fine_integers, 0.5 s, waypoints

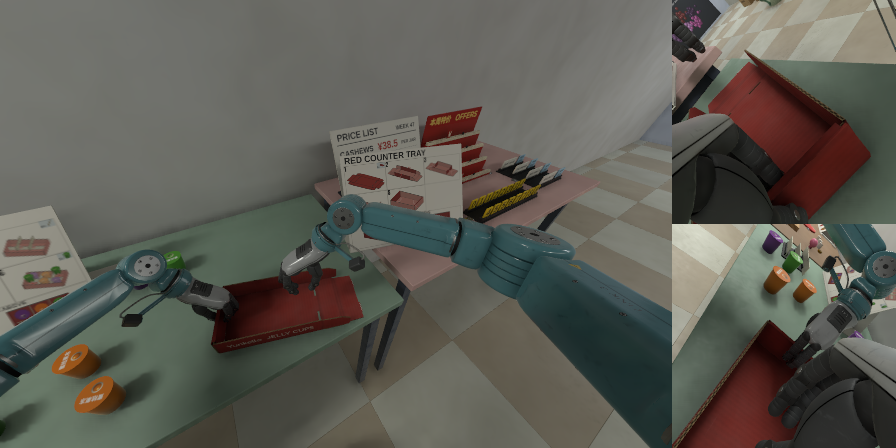R 467 40 932, 0 0 -100, -7 100 0, 22, tips 15 28 124, 21 65 126, 4 66 125. L 462 258 831, -1 5 -100, -6 100 5, 3, tips 14 -37 124, 16 -56 125, 4 -55 125. Base. Camera 149 -8 1386, 77 -7 -64, -9 -100 0
46688,3989,93165,-1047,31391,19,2230,1495,2822,12411,2098,6536,12560,419,6567,12522,46238,25757,83116,899,-31318,-744,328,1411,-3715,12371,1645,-5557,12451,379,-5531,12466,0,0,0

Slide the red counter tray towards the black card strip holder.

46666,4014,93165,-1048,31390,11,2223,1484,2776,12446,2095,6532,12562,418,6550,12515,43833,33540,83168,2010,-31270,-699,53,1919,-6559,11025,1951,-3668,11556,483,-4602,12015,-1,3,0
